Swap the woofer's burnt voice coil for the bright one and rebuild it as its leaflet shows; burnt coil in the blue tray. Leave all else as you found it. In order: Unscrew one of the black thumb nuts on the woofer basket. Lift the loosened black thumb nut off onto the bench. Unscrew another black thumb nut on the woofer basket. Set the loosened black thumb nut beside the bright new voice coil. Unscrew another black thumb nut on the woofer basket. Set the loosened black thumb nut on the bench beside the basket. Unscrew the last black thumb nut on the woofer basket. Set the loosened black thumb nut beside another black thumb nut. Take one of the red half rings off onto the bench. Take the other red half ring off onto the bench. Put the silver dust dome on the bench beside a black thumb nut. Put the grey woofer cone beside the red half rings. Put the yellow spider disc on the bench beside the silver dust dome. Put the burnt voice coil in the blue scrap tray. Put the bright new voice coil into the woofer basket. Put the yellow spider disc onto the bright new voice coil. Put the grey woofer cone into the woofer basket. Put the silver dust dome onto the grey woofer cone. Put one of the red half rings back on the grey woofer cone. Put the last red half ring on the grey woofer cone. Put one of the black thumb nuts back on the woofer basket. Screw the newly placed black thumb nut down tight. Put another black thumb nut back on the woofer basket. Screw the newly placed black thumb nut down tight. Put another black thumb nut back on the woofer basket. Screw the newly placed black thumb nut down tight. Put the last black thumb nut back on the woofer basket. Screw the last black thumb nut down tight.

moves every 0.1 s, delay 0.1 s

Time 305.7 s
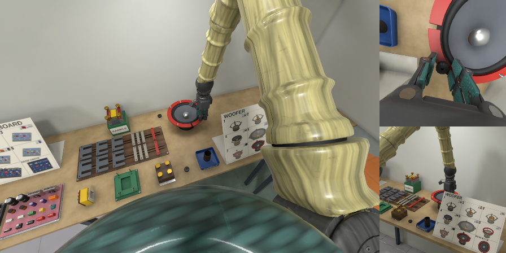C552 R516678407500600500467500594037e530510363 E481552

R500500500501445500500e529504505
R500500500500445499500
R500500500500446499500e532506505
R500500500500447500500
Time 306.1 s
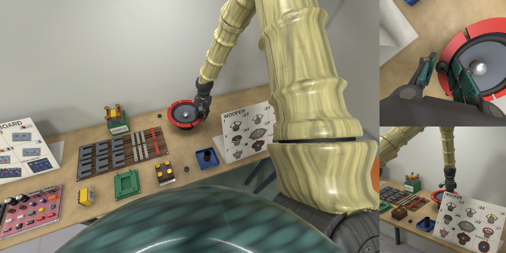C552 R516678407500600500408500539037e542511365 E481552

R501500499500446500500
R500500499500446500500
R500500499500446500500e537514504
R500500500500446499500
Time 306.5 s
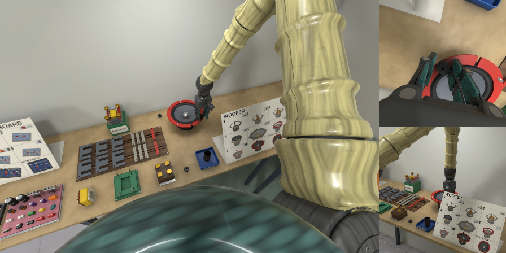C552 R516678406500600500414500449037e561516367 E481552

R500500500500446500500e535516502
R500499500500446500500
R500500500500446500500e532517501
R500500499500446500500
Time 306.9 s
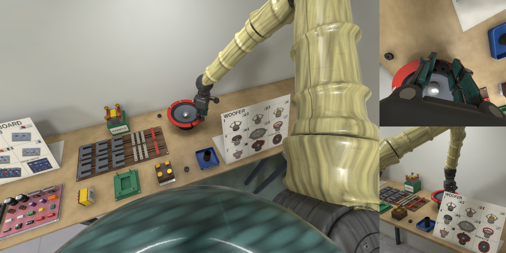C552 R516678407500600500480500402037e575523368 E481552

R500500499500447500500e526518501
R500500500500448500500
R500500500500454500500e517513500
R499499500500463500482
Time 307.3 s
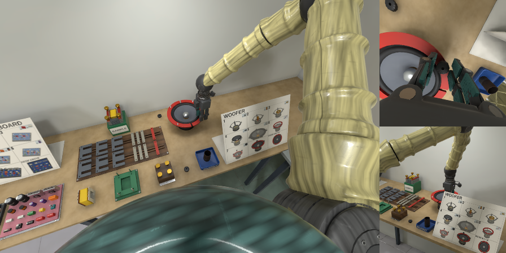C552 R516679407500600500557500418037e585530368 E481552

R499499499500494500500e503502500
R499500499500527500500
R500500499500545500500e484488500
R500500499500551500500
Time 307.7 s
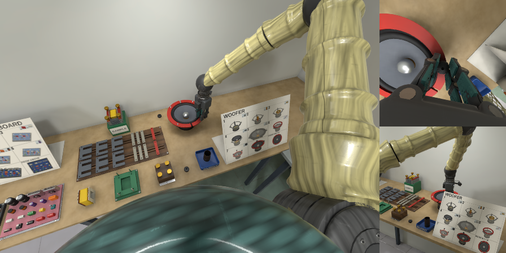C552 R516679407500600500558500419024e584530368 E481552

R500500500500553500494e477485500
R499500500500554500500e475485500
R499500500500555499500
R499500500500554499500e468484499
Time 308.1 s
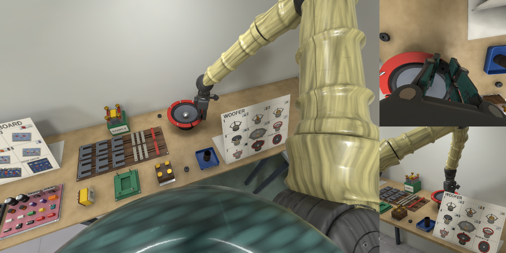C552 R516678407499600500482500402023e575523368 E481552

R499500500500555500500
R499500500500555500500
R499500500500554500500
R499500500500554499500e464488496
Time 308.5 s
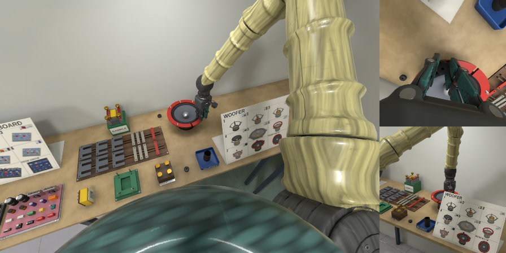C552 R516678407499600500415499448023e561516367 E481552

R499500500500554499500
R499500500500555500500
R499500500500555500500
R499500500500554500500
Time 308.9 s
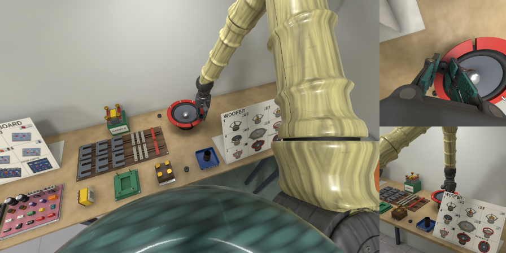C552 R516678407499600500404500528023e546511366 E481552

R499500500500554500500e471496496
R499500500500554499500
R499500500500548500500
R499500500500540500500
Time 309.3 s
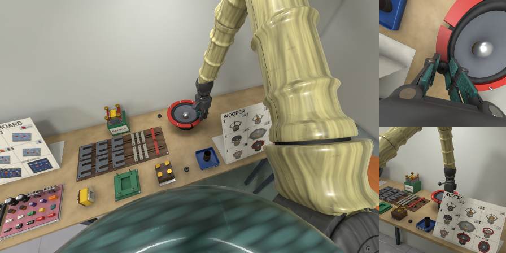C552 R516679407500600500456500590023e532510363 E481552

R499500500500525500500
R499500500500509500500
hold
hold
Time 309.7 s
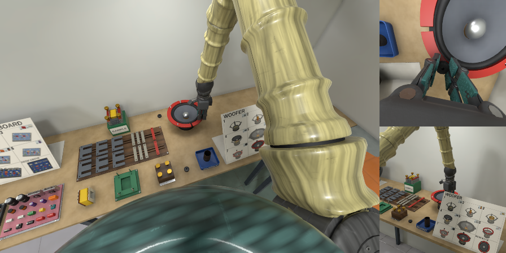C552 R516679407500600500495500600023e527510362 E481552

R499500500500480500514e512500502
R499500500500460500500
R500500499500450500500
R501499499500447499500e529502505
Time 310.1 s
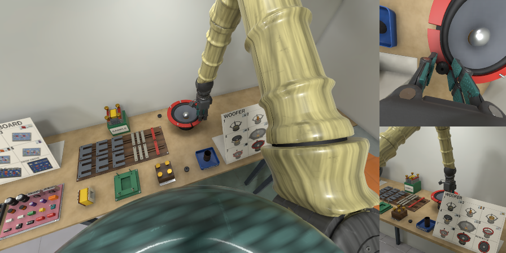C552 R516679407500600500467500594037e531510363 E481552

R500499500500445500500
R500500500500445500500
R500500500500446500500
R500500500500446500500
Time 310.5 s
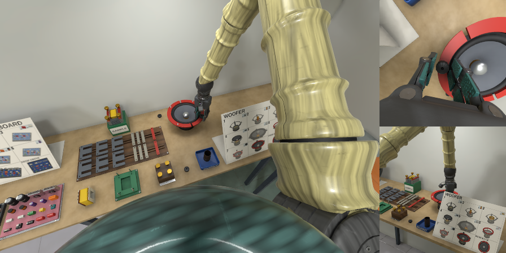C552 R516679407500600500408500539037e544511365 E481552

R500500500500446500500
R500500499500446500500e536512504
R500500499500446500500
R500500500500446500500e536515503
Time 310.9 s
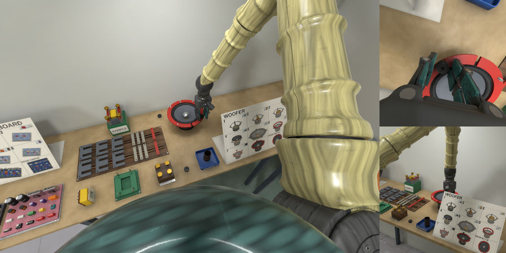C552 R516679407500600500409500458037e559515367 E481552

R500500500500446500500
R500500500500446500500e532517501
R499500499500446500500e530517501
R499500499500446500500
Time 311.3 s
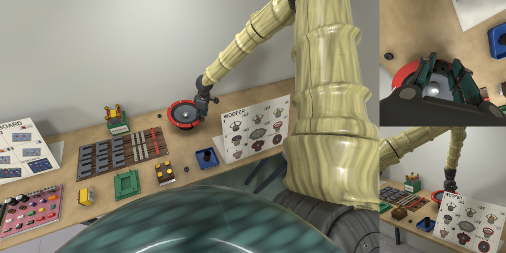C552 R516679407500600500470500405037e573522368 E481552

R500499500500447500500e524515500
R500500500500448500500
R500500500500454500500e518513499
R500500499500463500482
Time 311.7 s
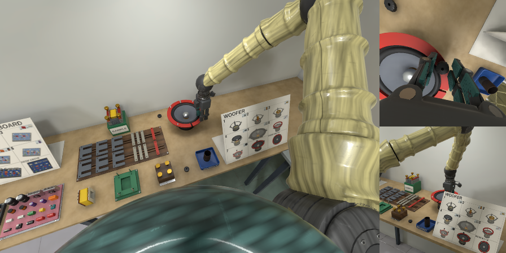C552 R516679407500600500549500413037e584529368 E481552

R499500499500494500500
R499500499500527500500e492493500
R499500499500545500500
R499500499500551500500e482486500
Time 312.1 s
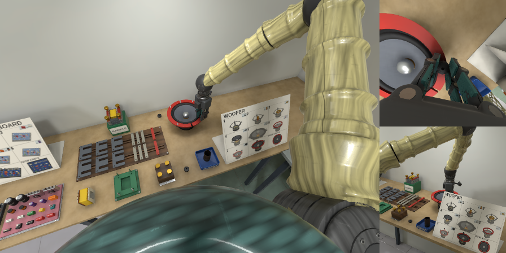C552 R516678407500600500558500419024e585530368 E481552

R500500499500553500494
R500500499500555500500e475484500
R499499500500555500500
R499499500500555500500e470484499
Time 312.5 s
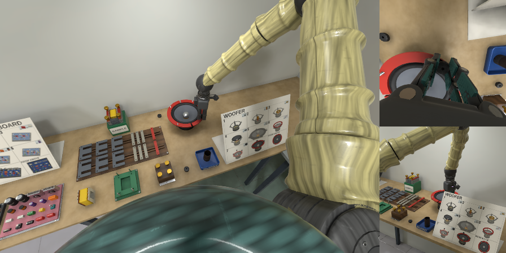C552 R516679407499600500482500402023e576524368 E481552

R499499500500554500500
R499499500500554500500e466485498
R499499500500555500500
R499499500500555500500
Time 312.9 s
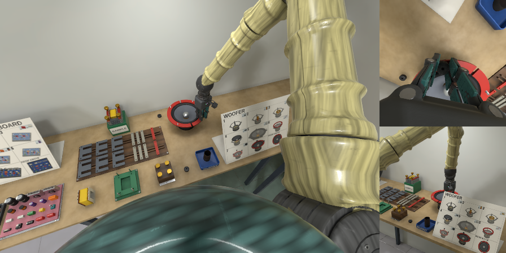C552 R516679407499600500415499447023e562517368 E481552

R499499500500555499500e465490496
R499499500500554500500
R499499500500554500500
R499499500500554500500
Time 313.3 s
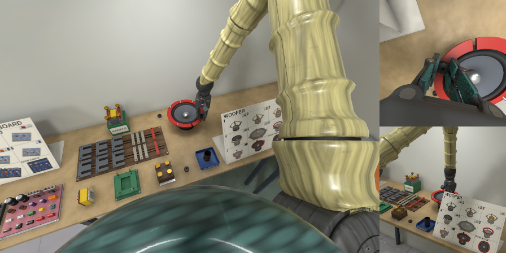C552 R516679407500600500404500528023e548512366 E481552

R499499500500554500500
R499499499500554500500
R499499499500548500500
R499499499500539500514e483499497
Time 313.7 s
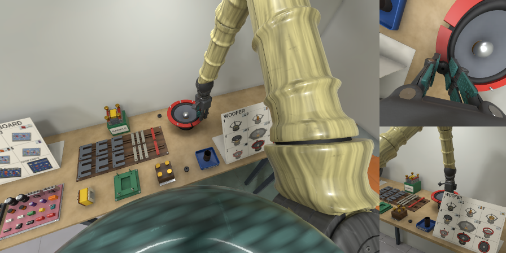C552 R516679407500600500456500590023e533510363 E481552

R499499499500510500500
R500500500500475500500
R501500500500455500500
R501500500500448499500
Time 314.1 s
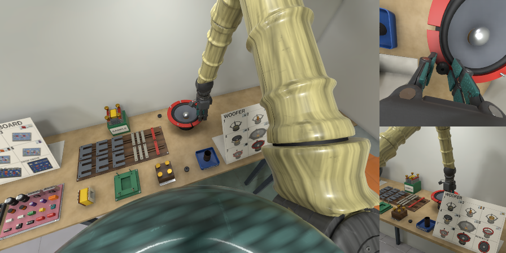C552 R516679407500600500461500592037e535510364 E481552

R500500500500446499500
R499500499500445500500e534506506
R500500499500445500500
R501500500500446500500
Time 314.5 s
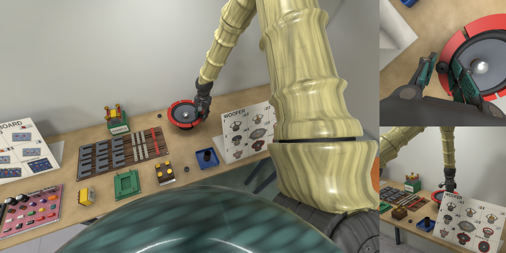C552 R516679407500600500410500543037e544511365 E481552

R500500500500446500500e537511504
R499499500500446500500
R500500499500446499500e537514503
R500500500500446499500
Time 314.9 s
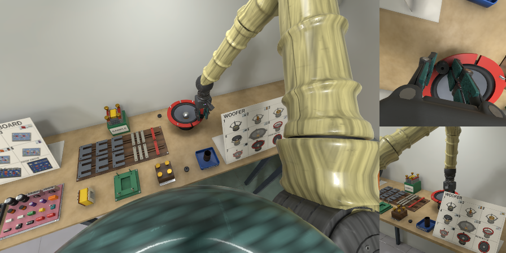C552 R516678407500600500412500453037e563517368 E481552

R500500500500446500500
R499499500500446500500
R499500499500446500500e531518501
R499500499500445500500
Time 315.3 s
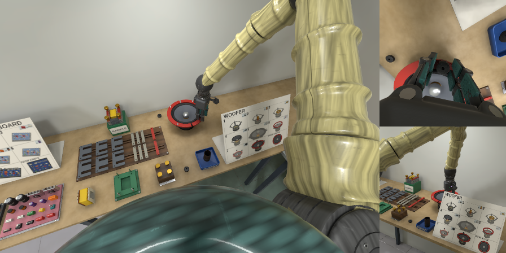C552 R516678407500600500476500403037e577524368 E481552

R501500500500446500500
R500500500500448500500e521515500
R499500499500453500500
R500500499500460500482e513512500
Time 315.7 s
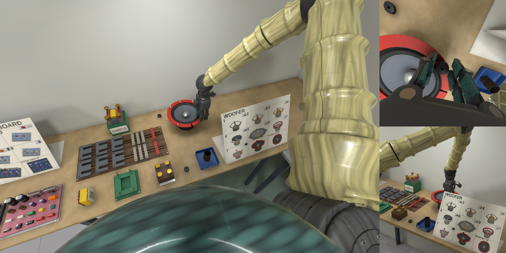C552 R516679407500600500546500411037e584529368 E481552

R500500499500487500500
R500500500500522500500
R499499500500543500500e488489500
R499499500500550500500
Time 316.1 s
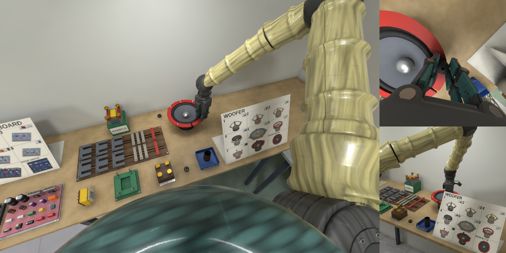C552 R516679406500600500561500421025e585531368 E481552

R499499500500553500492
R500499500500554500500e477484500
R499499500500555500500
R499499500500555500500e472484499
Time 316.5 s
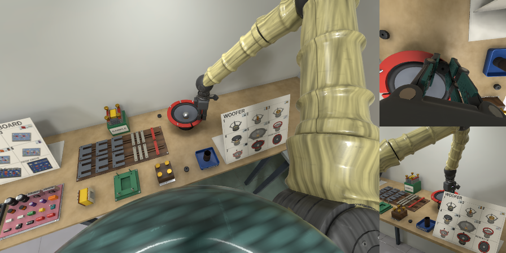C552 R516679407500600500487500401025e577525369 E481552

R499499500500554500500
R499499500500554500500
R499499500500555500500e466485497
R499499500500555500500
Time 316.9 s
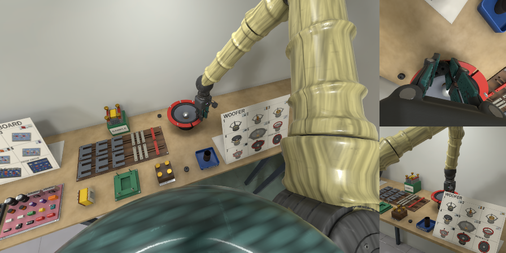C552 R516679407500600500417500444024e564518368 E481552

R499499500500554500500
R499499500500554500500e466490496
R499499500500554500500
R499499500500555500500
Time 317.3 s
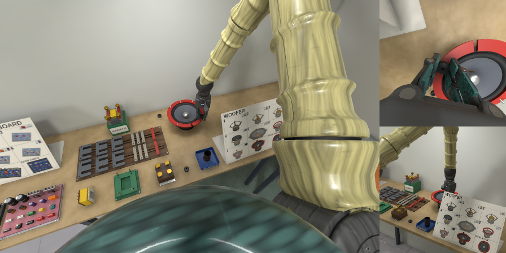C552 R516679407500600500403500523024e549513366 E481552

R499499500500554500500
R499499500500554500500e472495495
R499499500500550500500
R499499500500543500500
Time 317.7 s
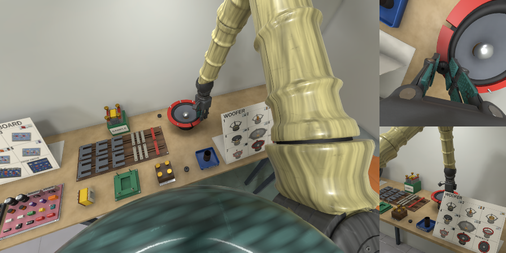C552 R516679407500600500461500592024e533510364 E481552

R499499500500529500500
R499499500500512500500
hold
hold
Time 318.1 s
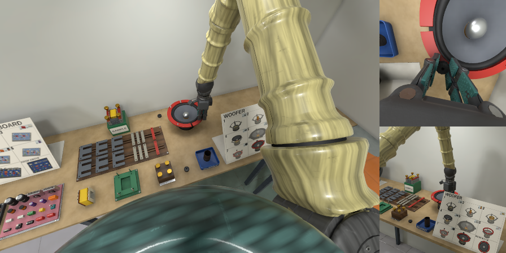C552 R516679407500600500496500600024e529510363 E481552

R499499500500479500512
R499499500500459500500e523501504
R500499500500450500500
R501499499500447500500
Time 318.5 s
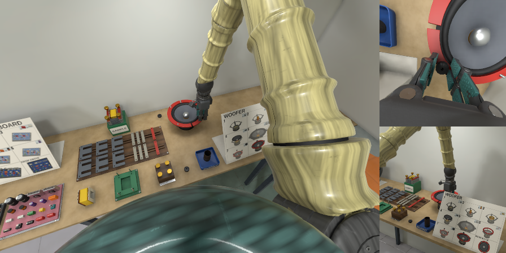C552 R516679407500600500467500594037e533510364 E481552

R500500499500446500500e531504505
R499500499500445499500
R500500500500445499500e534508505
R500500500500446500500
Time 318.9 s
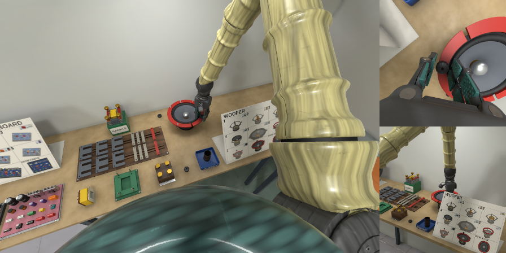C552 R516679407501600500404500529037e550513366 E481552

R501500500500446500500
R501500499500446500500
R500500499500446500500e538515503
R499500500500446500500
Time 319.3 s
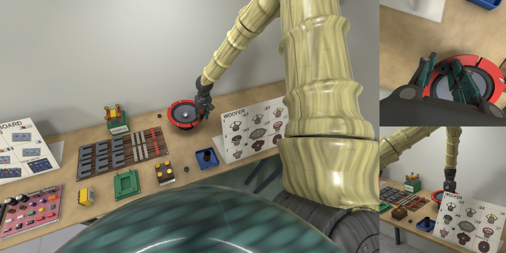C552 R516679406500600500414500449037e565518368 E481552

R500500500500446500500e533518502
R500500500500446500500
R500500499500446500500e528516500
R500499499500446499500e526516500
